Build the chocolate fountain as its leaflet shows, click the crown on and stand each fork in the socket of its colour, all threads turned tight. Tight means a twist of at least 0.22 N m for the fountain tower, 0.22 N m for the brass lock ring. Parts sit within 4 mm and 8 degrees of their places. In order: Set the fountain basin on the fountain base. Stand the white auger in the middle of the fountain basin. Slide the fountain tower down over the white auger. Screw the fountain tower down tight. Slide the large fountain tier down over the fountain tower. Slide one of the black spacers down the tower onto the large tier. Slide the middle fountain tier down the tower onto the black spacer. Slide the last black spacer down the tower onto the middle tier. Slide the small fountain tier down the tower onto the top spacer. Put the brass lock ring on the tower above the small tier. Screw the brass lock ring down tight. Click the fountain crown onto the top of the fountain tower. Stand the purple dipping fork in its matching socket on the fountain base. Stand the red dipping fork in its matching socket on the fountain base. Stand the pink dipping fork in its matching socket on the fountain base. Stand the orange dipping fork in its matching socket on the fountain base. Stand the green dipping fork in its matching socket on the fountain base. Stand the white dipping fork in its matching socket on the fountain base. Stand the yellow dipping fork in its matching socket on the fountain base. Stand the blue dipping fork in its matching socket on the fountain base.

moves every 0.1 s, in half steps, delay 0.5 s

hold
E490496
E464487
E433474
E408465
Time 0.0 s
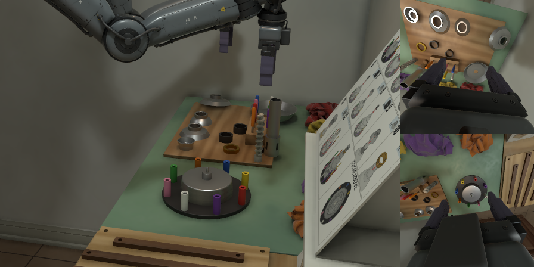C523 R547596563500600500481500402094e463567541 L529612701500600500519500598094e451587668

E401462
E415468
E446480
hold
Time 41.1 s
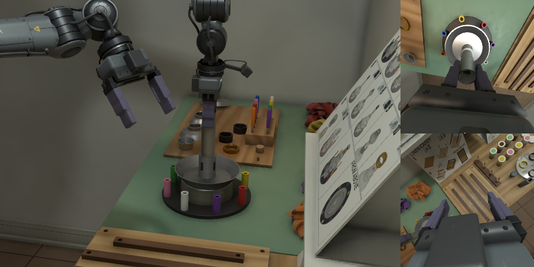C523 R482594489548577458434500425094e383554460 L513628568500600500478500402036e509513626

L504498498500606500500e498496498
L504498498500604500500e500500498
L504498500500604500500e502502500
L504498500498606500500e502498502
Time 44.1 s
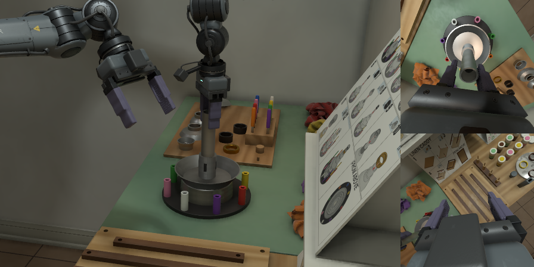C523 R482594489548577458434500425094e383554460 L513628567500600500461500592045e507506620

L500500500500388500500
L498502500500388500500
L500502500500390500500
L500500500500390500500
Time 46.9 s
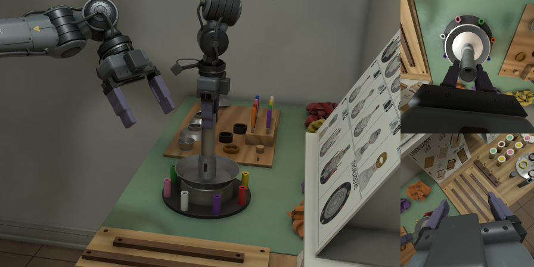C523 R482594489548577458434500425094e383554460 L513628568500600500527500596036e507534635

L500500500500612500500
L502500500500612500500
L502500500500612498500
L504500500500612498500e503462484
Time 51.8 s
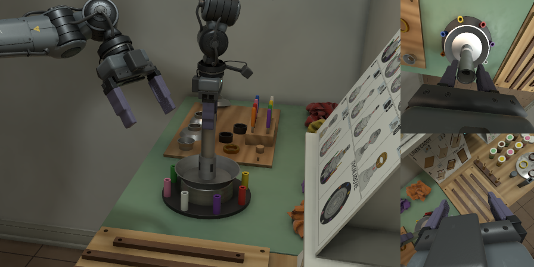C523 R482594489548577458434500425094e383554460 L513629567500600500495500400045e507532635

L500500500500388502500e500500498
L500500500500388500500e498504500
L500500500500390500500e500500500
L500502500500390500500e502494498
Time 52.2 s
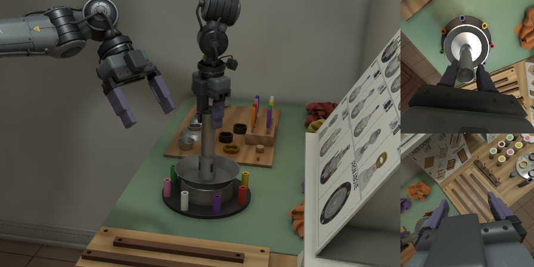C523 R482594489548577458434500425094e383554460 L513629567500600500573500431045e507532634

L500500500500388500500e500500500
L500498498498390500486
L500500500500408500500
L500502502500430500500
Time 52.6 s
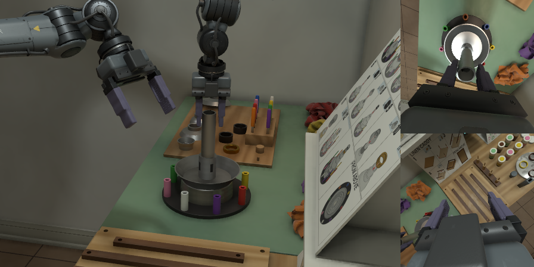C523 R482594489548577458434500425094e383554460 L513629567500600500598500522045e507532634

L500500500500462500500
L500500500500494500500
L500500498498528500500e506484497
L502500496500558500500
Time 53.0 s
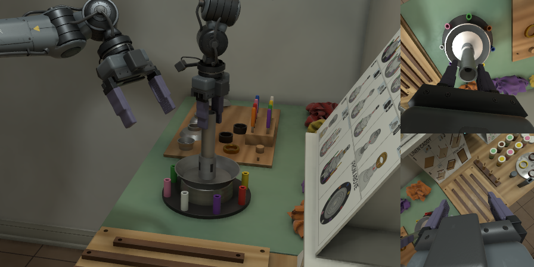C523 R482594489548577458434500425094e383554460 L513629567501600500557500582045e507533635

L502500496500586500500
L502500498500606500500
L502500498500614500500
L502500498500614500500e507464487
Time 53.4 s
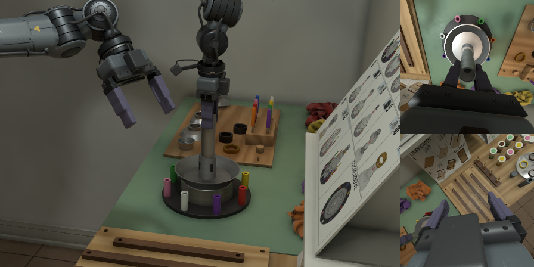C523 R482594489548577458434500425094e383554460 L513629568500600500531500595035e506535636

L502500498500614500500
L504500498500614500500
L504500500500614498500e504460482
L504500500500614498500
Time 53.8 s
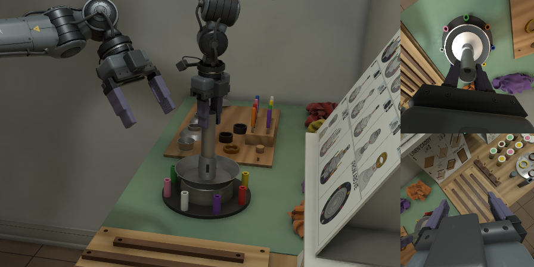C523 R482594489548577458434500425094e383554460 L513629568500600500578500563035e507531634

L506500499500614500500
L506498497500614500500
L506498497500616498500
L508498497500616498500e495460470
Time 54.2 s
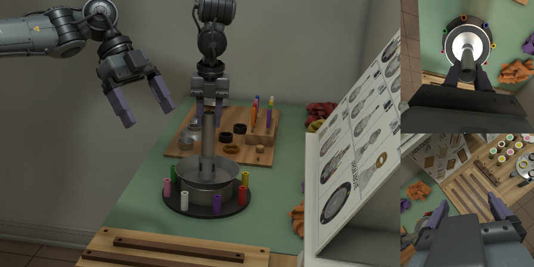C523 R482594489548577458434500425094e383555460 L512629567500600500596500471035e509522630

L508498497500614498500e494464476
L508498497500614498500e497484488
L508498495500614498500e498496496
Re502498498 L506498496500614498500e500498498
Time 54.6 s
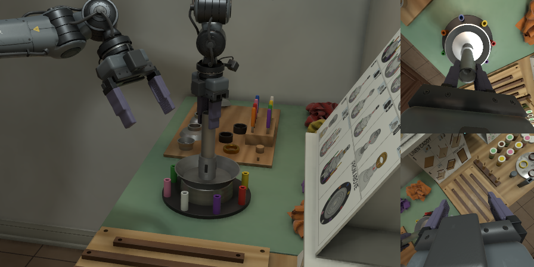C523 R482594489548577458434500425094e383555460 L512629568500600500540500408035e509515626

L506498496498616498500e502498496
L506498496498614500500e500498500
L506498496500614500500e500500496
Re498502500 L506498496500614500500e500498498
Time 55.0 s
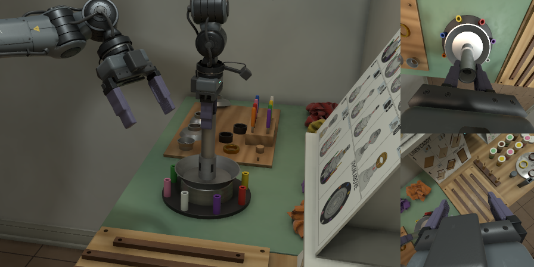C523 R482594489548577458434500425094e383554460 L512629568500600500466500406035e508510623

L504498496498614500500e500496498
L504498496498614500500e500500504
L504498496498614500500e500500504
L504498496498612500500e501494494
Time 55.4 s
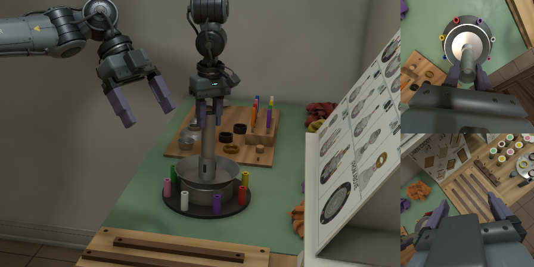C523 R482594489548577458434500425094e383555460 L512629568500600500403500476035e508510623

L504498496500596500500
L504498496500574500500
L504498496500542500500
hold
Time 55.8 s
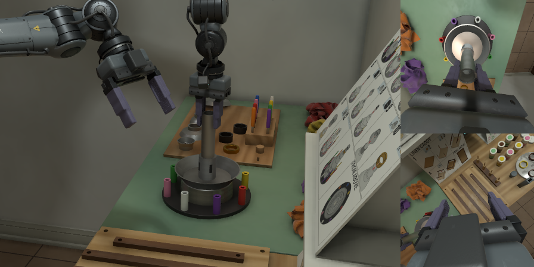C523 R482594489548577458434500425094e383554460 L513629568500600500419500558035e508510623

L504498496500504500500
hold
L502500498500500500500
hold
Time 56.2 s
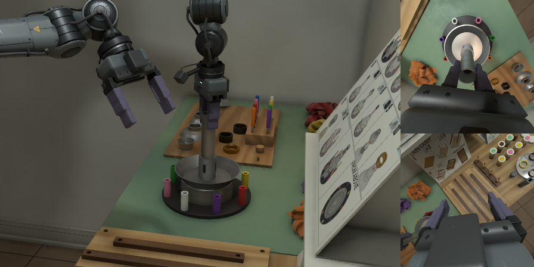C523 R482594489548577458434500425094e383555460 L513629568500600500469500595035e507507621

hold
hold
L500500500500500500500
hold
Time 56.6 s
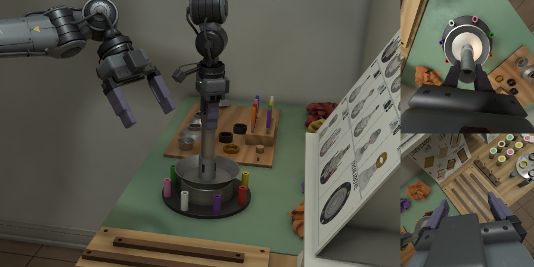C523 R482594489548577458434500425094e383555460 L513629568500600500471500596035e507507620

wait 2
L500500498500500500510
L502498498
L504498496500496500500
L504498496500472500500
L504498496500444498500
L500500502500416500500
L500500502500396500500
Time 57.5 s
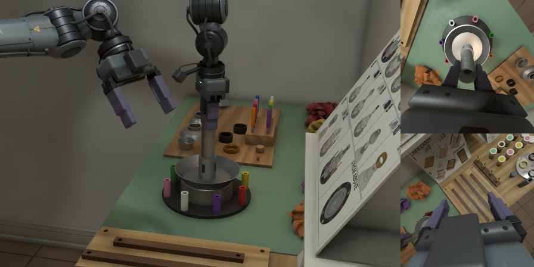C523 R482594489548577458434500425094e383555460 L513629568500600500471500596035e507507621

L502500500500390500500
L500500498500390500500
L500500500500388500500
L500502500500388500500
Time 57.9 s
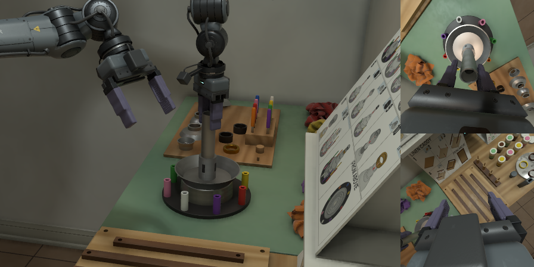C523 R482594489548577458434500425094e383555460 L513629567500600500435500576045e508511624

L500502500500388500500
L500500500500388500500
L500500500500388500500
L500500500500390500500
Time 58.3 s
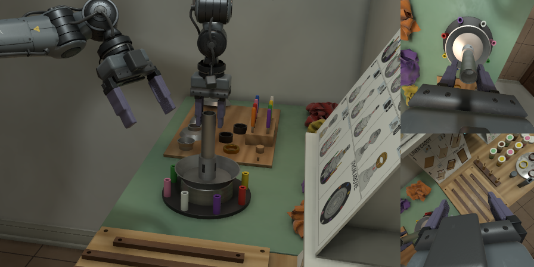C523 R482594489548577458434500425094e383555460 L513629567500600500400500500045e509519629

L500500500500390500500e495526508
L500500500500388500500
L498500500500388500500e498510502
L500500500500388500500e500500500
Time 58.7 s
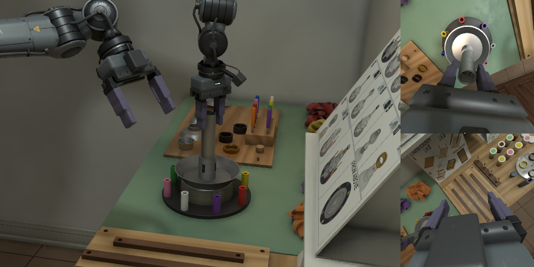C523 R482594489548577458434500425094e383555460 L513629567500600500436500424045e508527633

L500500498500390500500e500500498
L500500500500390500500e500500498
L500500500500388500500e498506500
L500500500500388500500e500498498
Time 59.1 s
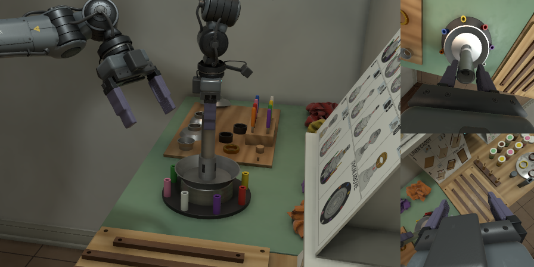C523 R482594489548577458434500425094e383554460 L513629567500600500506500400045e507532634

L498502500500388502500e500500500
L500500500498388500500e500502502
L500500500500388500500e500498500
L500500500500388500500e500500498
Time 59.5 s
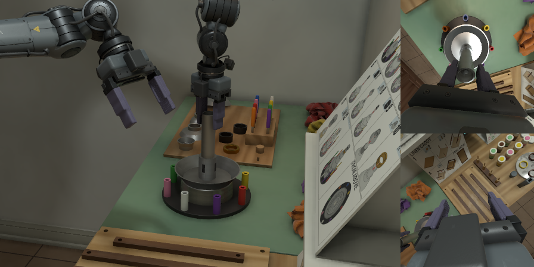C523 R482594489548577458434500425094e383555460 L513629567501600500579499439045e507532634

L500500500500388500500e500498500
L500500500500392502480
L502498498500408500500e496514504
L500500502500430500500
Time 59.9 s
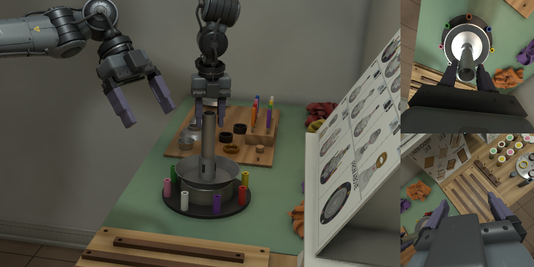C523 R482594489548577458434500425094e383554460 L513629567500600500595500532045e507532634

L500500500500462500500
hold
hold
L500500496500528500500
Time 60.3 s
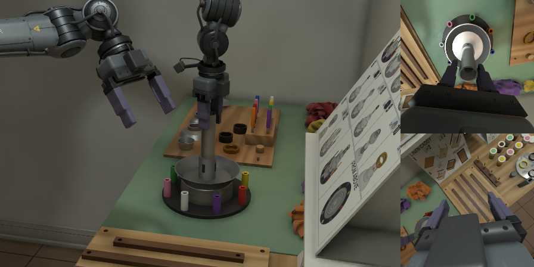C523 R482594489548577458434500425094e383555460 L513629567500600500543500590041e507534635

L500500496500558500500
L500500498500582500500
L500500498500598500500e507470491
L500500498500604500500
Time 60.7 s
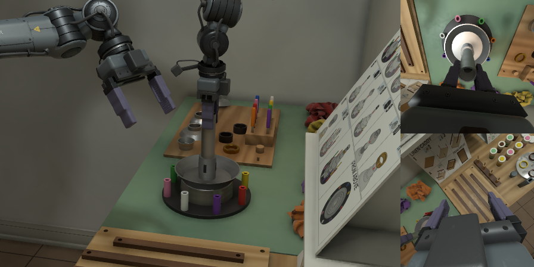C523 R482594489548577458434500425094e383555460 L513629568500600500527500596036e506535635

L500500500500604500500
L502500500500604500500e505466488
L502500502500600500500
L504500502500574498500
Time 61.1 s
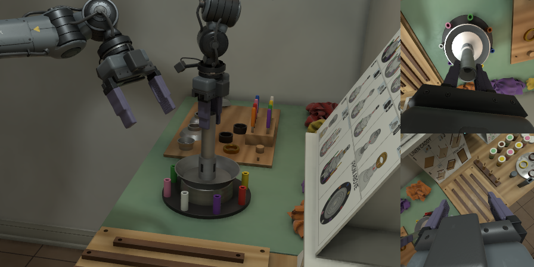C523 R482594489548577458434500425094e383555460 L513629567500600500568500573036e507533635

L504500502500548498500
L506500501500536498500
L506500501500534500500
L506500501500534500500
